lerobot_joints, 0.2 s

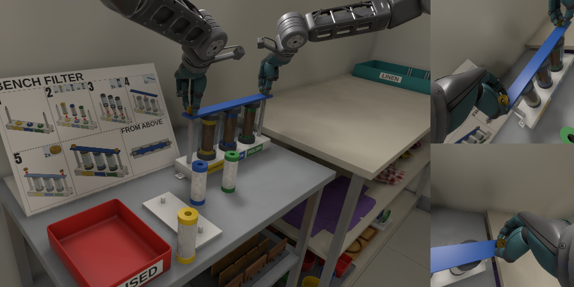R joints -27 29 -37 113 -35 -73 94, 260 -215 198, 1 -1 -100, 78 -62 1, 19, tips 17 30 123, 23 63 124, 5 64 124, -10 43 56. L joints 5 45 -75 113 -19 -50 67, 259 95 197, -1 -1 -100, -91 41 1, 20, tips 15 -30 124, 24 -64 125, 6 -65 124, -10 -43 56. Torso joints 713. Base. Camera -325 630 487, 61 -66 -44, -70 -71 9
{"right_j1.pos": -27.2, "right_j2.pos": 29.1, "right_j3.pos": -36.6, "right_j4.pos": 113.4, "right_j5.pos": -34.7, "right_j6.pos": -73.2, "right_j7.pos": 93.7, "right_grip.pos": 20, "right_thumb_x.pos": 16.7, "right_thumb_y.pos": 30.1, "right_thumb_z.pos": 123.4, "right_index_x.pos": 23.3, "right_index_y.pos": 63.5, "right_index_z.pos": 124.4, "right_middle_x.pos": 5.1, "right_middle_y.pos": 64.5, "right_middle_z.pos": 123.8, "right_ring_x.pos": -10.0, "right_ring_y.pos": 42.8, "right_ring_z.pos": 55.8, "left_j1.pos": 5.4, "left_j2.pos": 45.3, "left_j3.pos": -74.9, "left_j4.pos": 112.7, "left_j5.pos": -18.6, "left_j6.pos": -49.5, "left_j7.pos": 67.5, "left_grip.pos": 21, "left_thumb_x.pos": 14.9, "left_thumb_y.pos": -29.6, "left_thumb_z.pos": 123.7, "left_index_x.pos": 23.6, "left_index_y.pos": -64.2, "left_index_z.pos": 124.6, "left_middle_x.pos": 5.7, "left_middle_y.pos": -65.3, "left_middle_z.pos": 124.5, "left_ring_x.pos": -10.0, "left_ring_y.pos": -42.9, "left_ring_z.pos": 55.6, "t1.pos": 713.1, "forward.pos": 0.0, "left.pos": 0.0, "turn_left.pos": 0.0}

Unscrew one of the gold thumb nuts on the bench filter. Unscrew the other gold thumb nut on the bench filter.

{"right_j1.pos": -24.8, "right_j2.pos": 44.4, "right_j3.pos": -41.6, "right_j4.pos": 116.1, "right_j5.pos": -28.0, "right_j6.pos": -55.2, "right_j7.pos": 80.4, "right_grip.pos": 4, "right_thumb_x.pos": 17.7, "right_thumb_y.pos": 61.1, "right_thumb_z.pos": 109.4, "right_index_x.pos": 21.3, "right_index_y.pos": 49.5, "right_index_z.pos": 119.4, "right_middle_x.pos": 5.2, "right_middle_y.pos": 50.5, "right_middle_z.pos": 117.8, "right_ring_x.pos": -10.0, "right_ring_y.pos": 42.8, "right_ring_z.pos": 55.7, "left_j1.pos": -3.8, "left_j2.pos": 35.2, "left_j3.pos": -67.6, "left_j4.pos": 110.6, "left_j5.pos": -28.9, "left_j6.pos": -69.8, "left_j7.pos": 86.6, "left_grip.pos": 6, "left_thumb_x.pos": 18.9, "left_thumb_y.pos": -58.6, "left_thumb_z.pos": 111.7, "left_index_x.pos": 21.6, "left_index_y.pos": -51.2, "left_index_z.pos": 119.6, "left_middle_x.pos": 5.7, "left_middle_y.pos": -51.4, "left_middle_z.pos": 118.5, "left_ring_x.pos": -10.0, "left_ring_y.pos": -42.1, "left_ring_z.pos": 56.2, "t1.pos": 712.4, "forward.pos": 0.0, "left.pos": 0.0, "turn_left.pos": 0.0}
